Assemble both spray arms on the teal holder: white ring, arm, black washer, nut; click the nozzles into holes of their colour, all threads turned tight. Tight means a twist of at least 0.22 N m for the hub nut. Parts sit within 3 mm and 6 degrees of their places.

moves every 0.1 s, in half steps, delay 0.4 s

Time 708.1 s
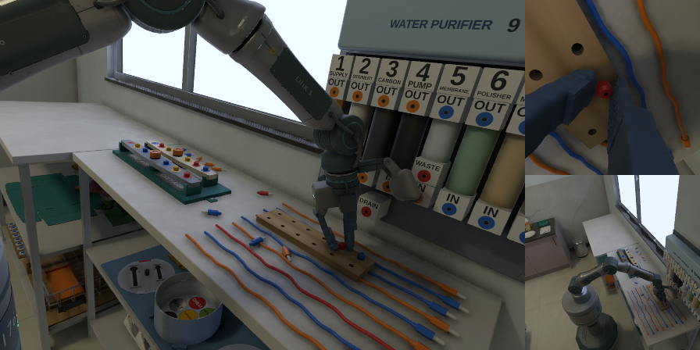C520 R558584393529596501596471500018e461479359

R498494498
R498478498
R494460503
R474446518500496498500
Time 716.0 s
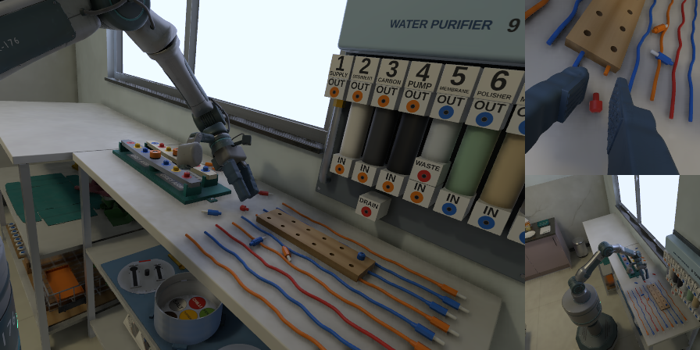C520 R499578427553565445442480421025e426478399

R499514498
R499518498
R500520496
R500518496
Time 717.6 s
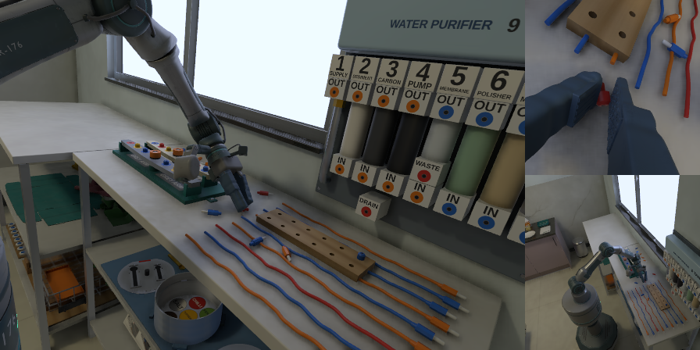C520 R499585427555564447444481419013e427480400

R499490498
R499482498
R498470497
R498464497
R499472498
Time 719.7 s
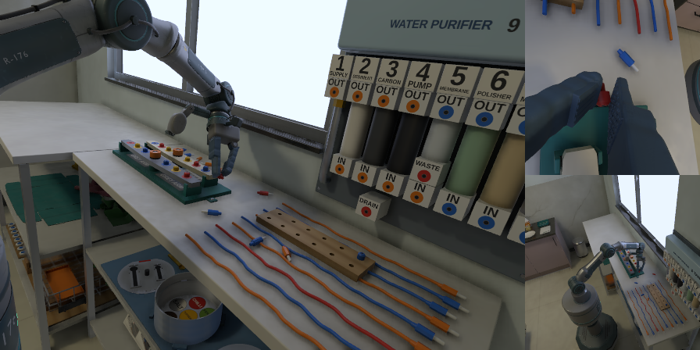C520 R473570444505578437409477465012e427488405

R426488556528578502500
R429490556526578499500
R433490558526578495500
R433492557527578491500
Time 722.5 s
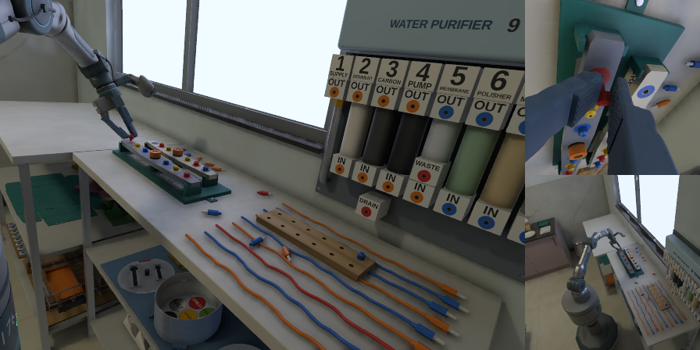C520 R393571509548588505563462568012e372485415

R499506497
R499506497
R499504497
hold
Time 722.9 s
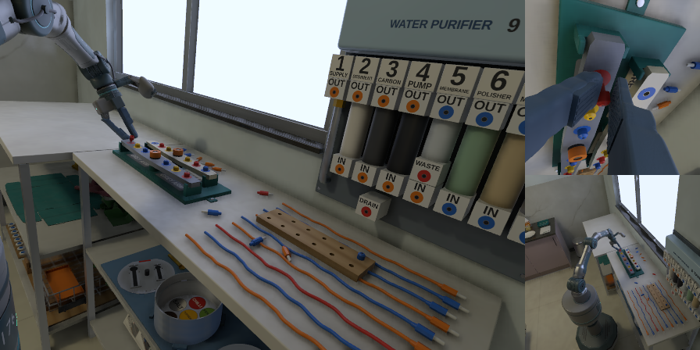C520 R393572509548588505563462568012e372486415

R501500498
hold
hold
R498502499
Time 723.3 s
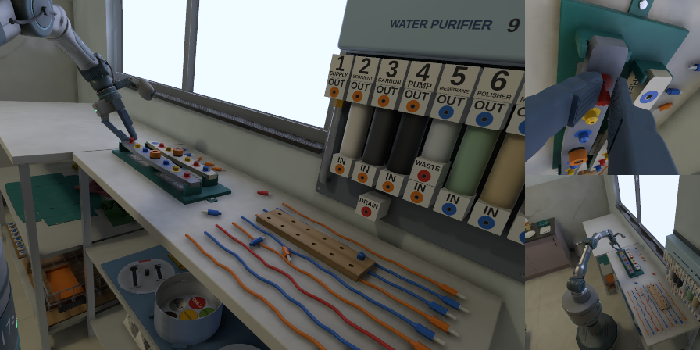C520 R393573509548588505563462568012e372486416

hold
R496502500
R495500502
R494500504
R493502506
R492502503
R492502503
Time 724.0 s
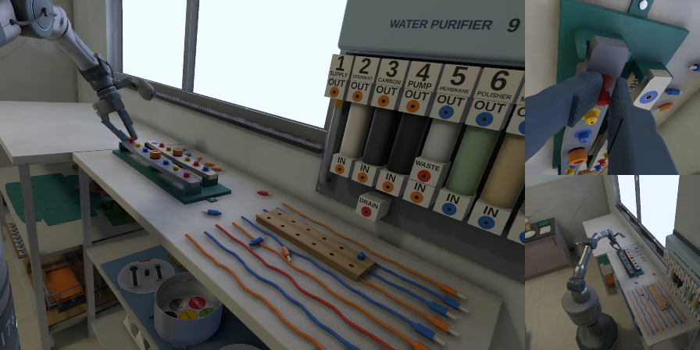C520 R393573509548588505563462568012e372487416

hold
hold
hold
hold
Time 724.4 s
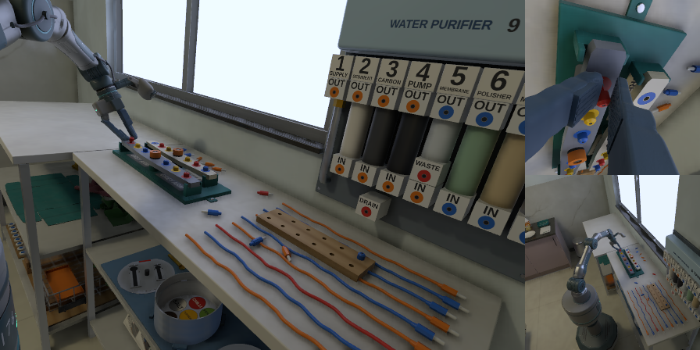C520 R392573510548587505563462568012e372489417

R496504498506500505500
R496504498509498509500
R497502496510498511500
R497502496510498512500
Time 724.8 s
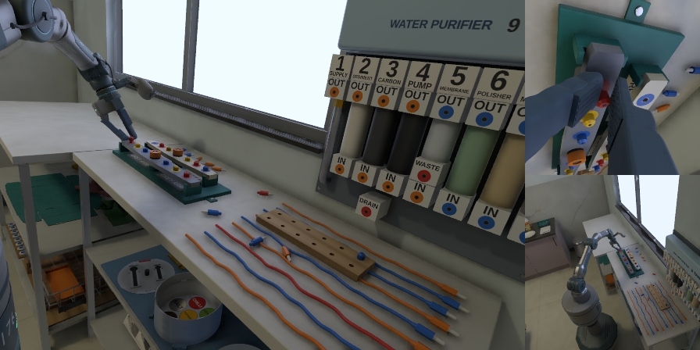C520 R392573510548587505562462568012e371489417

R496504498512498511500
R495504497512498511500
R495504497511500510500
R495504497510500510500
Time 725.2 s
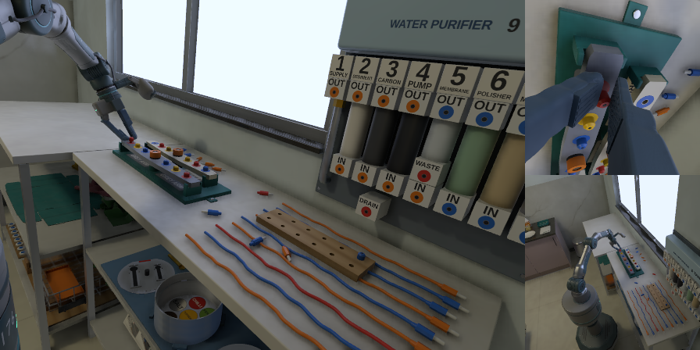C520 R392573511544589510563461567012e373485415

R496506498510498510500
R497504496510498510500
R497506496510498510500
R497506498510498510500
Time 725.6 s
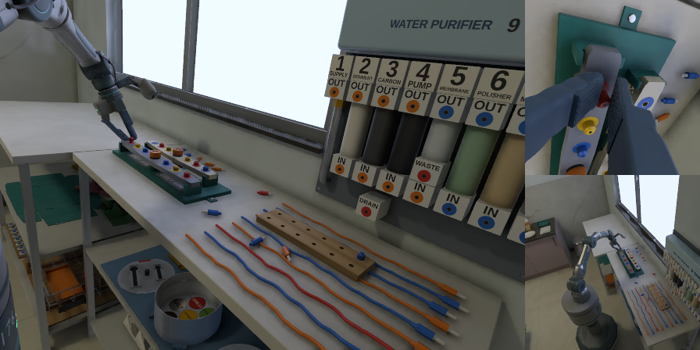C520 R392573511537591518566460564012e375478411

R497506498507500508500
hold
hold
hold
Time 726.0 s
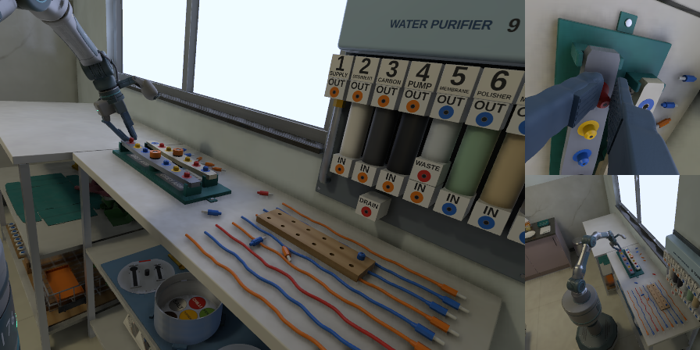C520 R392573511532592524567460562011e377474409

hold
hold
hold
hold
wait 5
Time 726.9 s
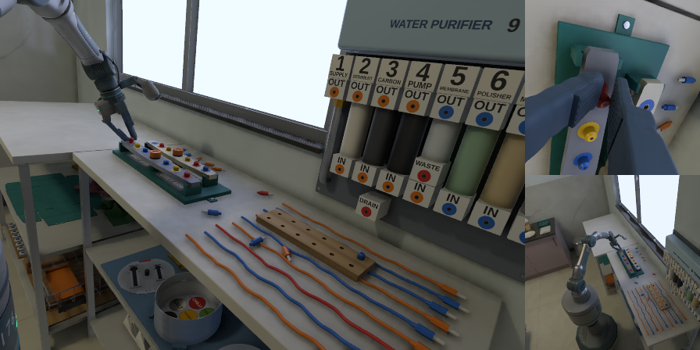C520 R392573511529592527569460561012e378473408

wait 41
R497510498
R497514498
R497518498
R497520498
R497524498
R497526498
hold
hold
R498518496
R498512496
R498510496
hold
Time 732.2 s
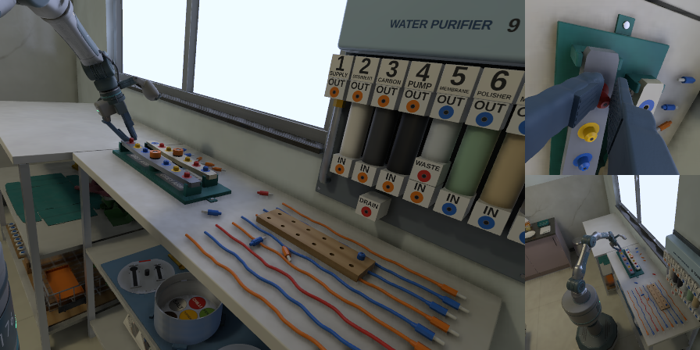C520 R392573511530592527568460561011e377474408

hold
R495504497
R494500499
hold
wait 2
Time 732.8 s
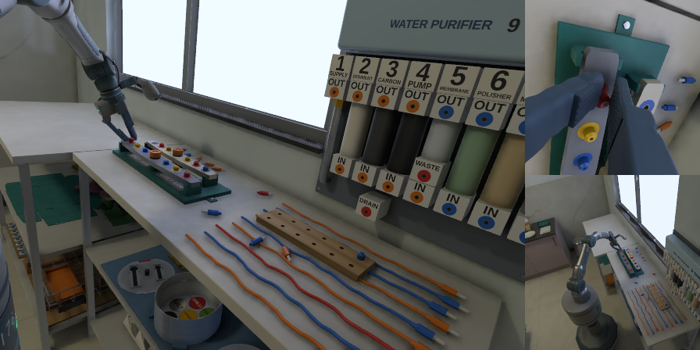C520 R392573511529592527569460561011e378473408

R495502497502498501506
hold
hold
hold
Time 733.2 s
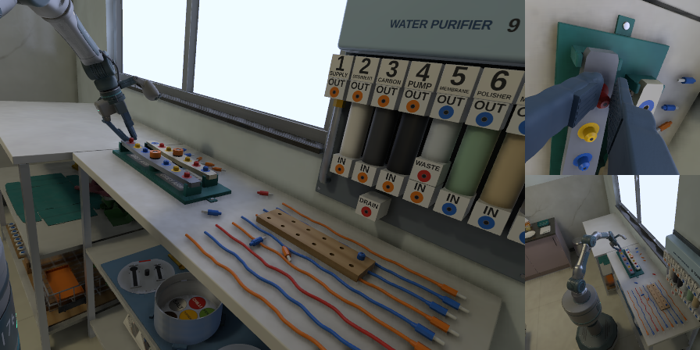C520 R391573511529592527569460561012e377473408

R496494495
R496478495
R501470491494498506509
R508472482486492512500
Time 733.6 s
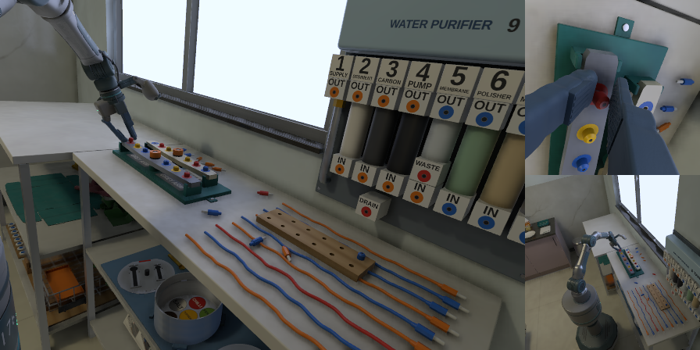C520 R391573511529592528568460561018e377473407

R511482481484490514500
R505490489492494509500
hold
R498498496
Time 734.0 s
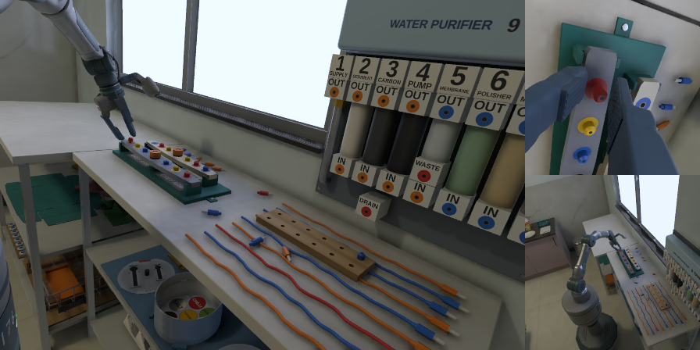C520 R391569510526593525568464563027e378471406

hold
R501500498500500500493
R502504501502500497500
R502508501
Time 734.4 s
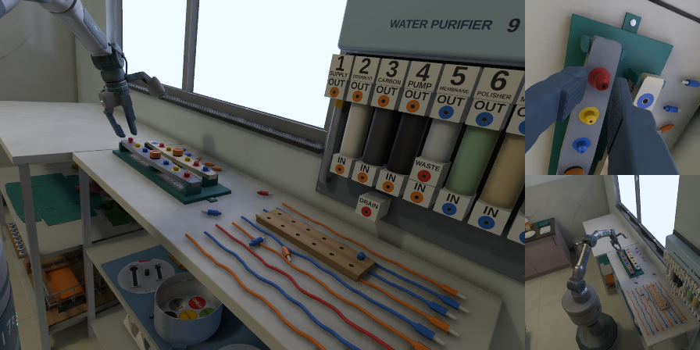C520 R392568509520596521567471568027e381471406

R500508497
R500512497
R500522497
R500522497
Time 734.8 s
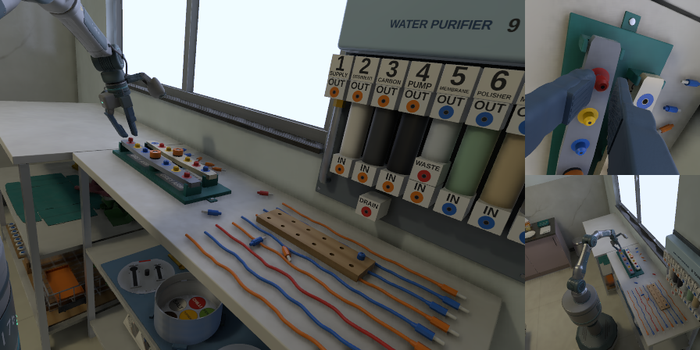C520 R392569509521595522567470568020e381471407

R500510497
hold
hold
R500498497502500501488
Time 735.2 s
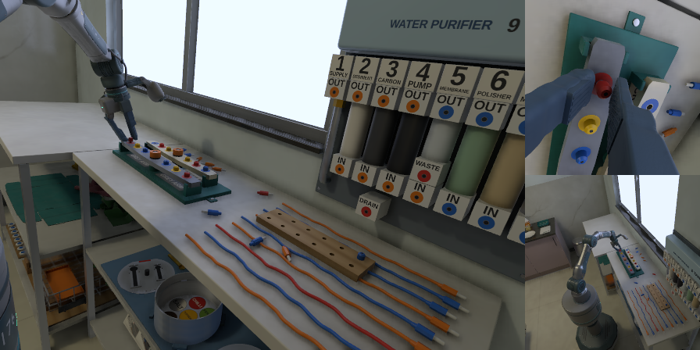C520 R393573509522595522567469567020e381473408

hold
hold
hold
hold
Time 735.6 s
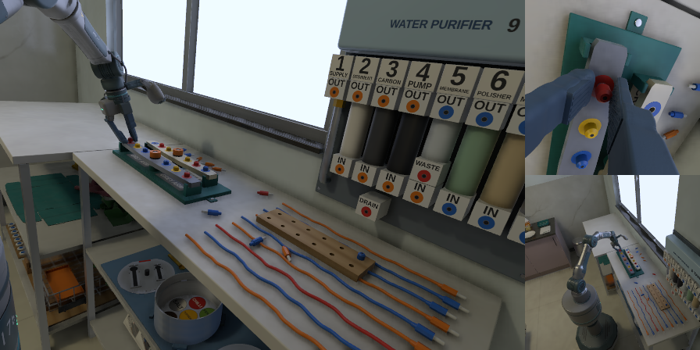C520 R392574509521595522567469567020e381473408

hold
R500500497
R498510496
R498518496
R498528496
R498530496
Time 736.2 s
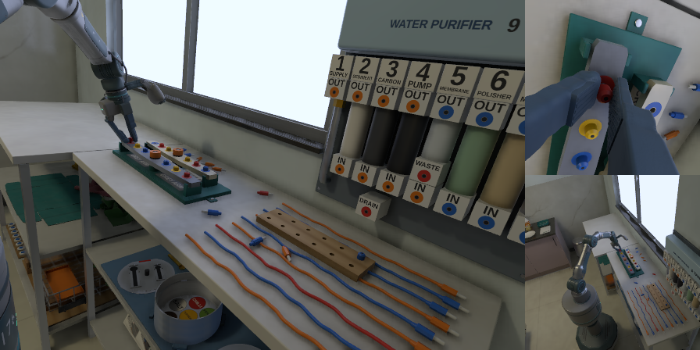C520 R393574509521595522567469567014e381473408

R498530496
R498518496
R498504496
R498496496
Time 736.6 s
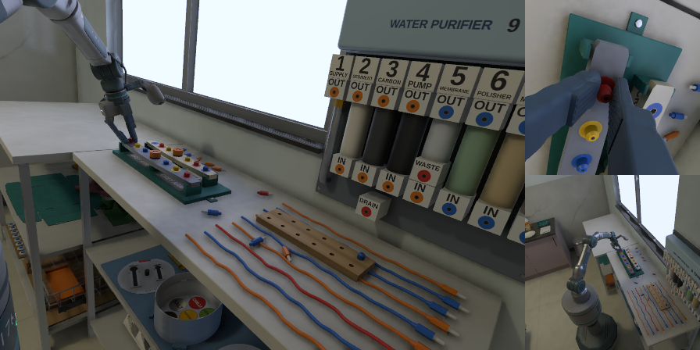C520 R392575509521595523567468567014e381474408

hold
hold
R498496496500500500510
R498494496500500500505
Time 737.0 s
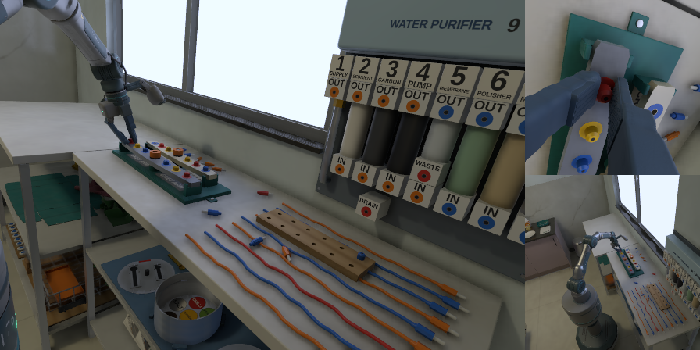C520 R392575509521595522567469567014e381474408

hold
hold
hold
R501498498
hold
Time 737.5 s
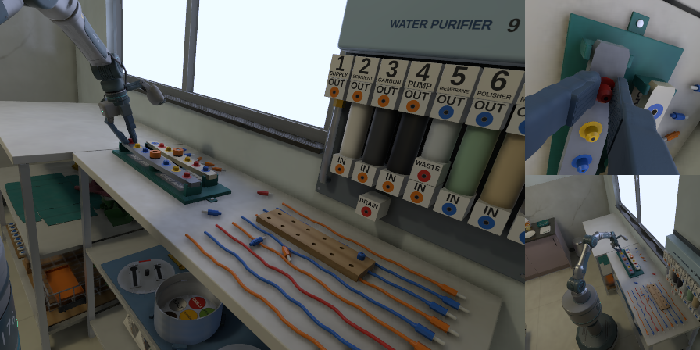C520 R392575509522595523567469567020e380473408

hold
R501496498
R502494497501500498488
hold
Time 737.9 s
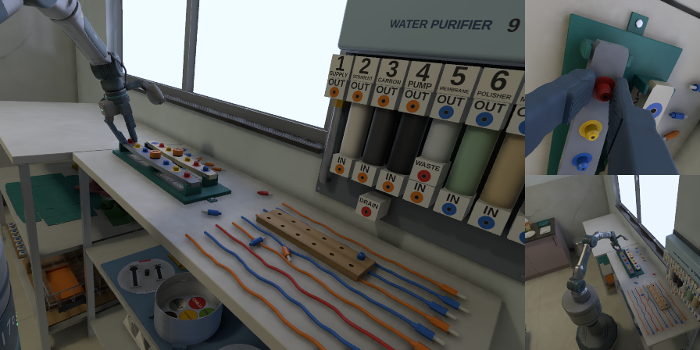C520 R392575509521595522567469567020e380473408

hold
hold
R500496497
R500502497
R500510497
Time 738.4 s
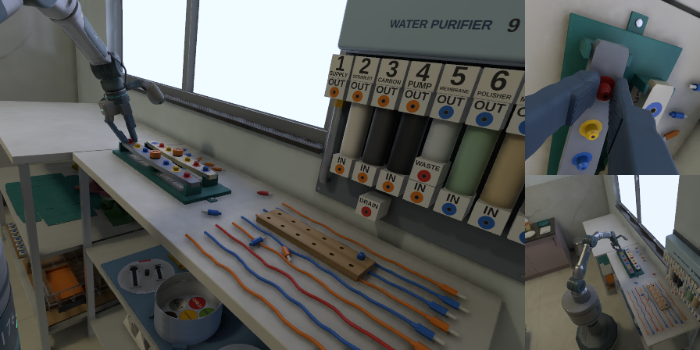C520 R392575509522595522567469567014e381473408

R500518497
R501528496
R501526496
R501522496
R501510496
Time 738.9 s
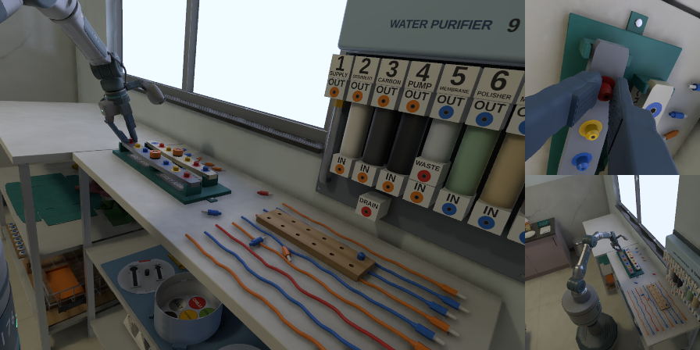C520 R393575509522595523567468567013e380473408

R501498496
R501494496
hold
hold
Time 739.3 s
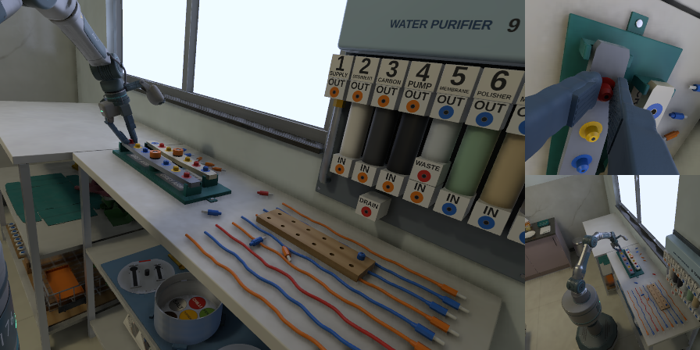C520 R392575509522595523567468567013e380474408

R501494496500500500510
R501494496500500500506
hold
hold
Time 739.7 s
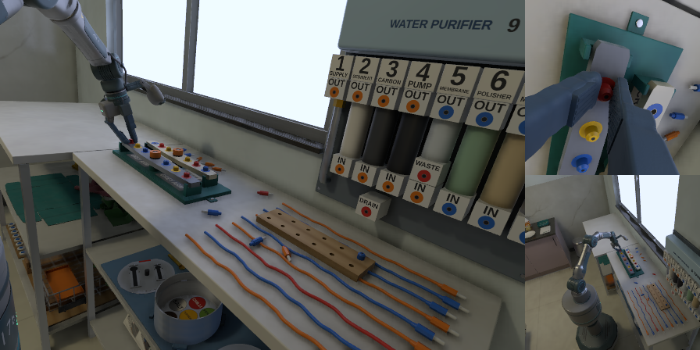C520 R392575509522595522567469567013e380473408

hold
hold
R497490498
R498476499
R511462488500502500500
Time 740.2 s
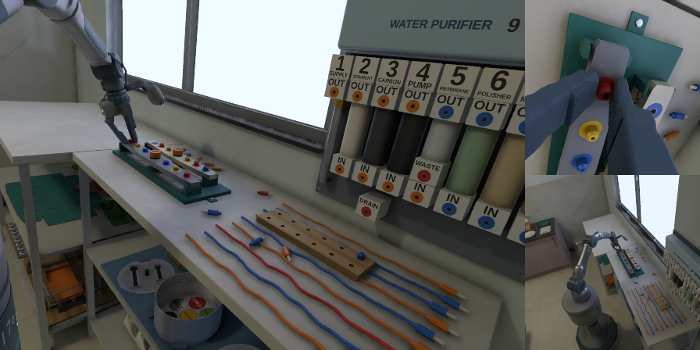C520 R393575509522595522567469567019e381473408

R538462468500504500500
R567468447500506500508
R590476431500508500500
R603482421500510500500
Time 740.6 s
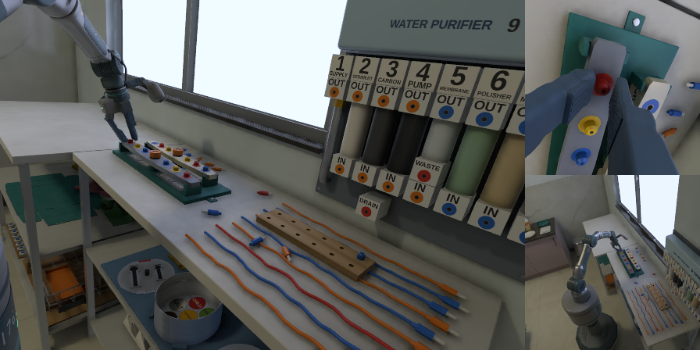C520 R393571508522595522567469567019e381471406

R609486416500512500500
R611490416500512500500
R609492417498514499500
R608494417498514499500
